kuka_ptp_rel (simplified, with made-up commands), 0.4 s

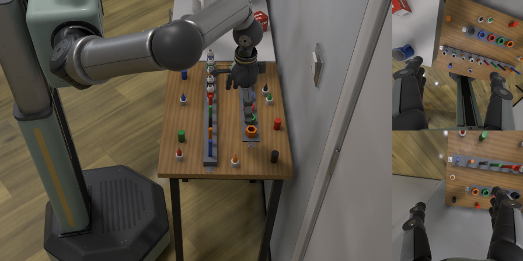R joints 130 41 -125 110 -73 25 64, 504 -244 260, 0 0 -100, 0 100 0, 126, tips 0 -75 145, 23 74 147, 0 74 147, -23 74 147. L joints 135 24 -124 98 -72 38 -112, 537 155 330, 0 0 -100, 0 -100 0, 126, tips 0 76 145, 23 -74 147, 0 -74 147, -23 -74 147. Torso joints 693. Base. Camera 210 -1171 1156, 12 68 -73, 98 -18 -1

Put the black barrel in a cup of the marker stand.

R: PTP_REL {A1 -0.01, A2 -0.08, A3 0.02, A4 -0.03, A5 0.00, A6 0.02, A7 0.05}
L: PTP_REL {A1 0.00, A2 0.06, A3 -0.04, A4 0.00, A5 0.01, A6 -0.01, A7 -0.06}
SET_base({forward -19.5, left 24.4, turn_left -12.77})
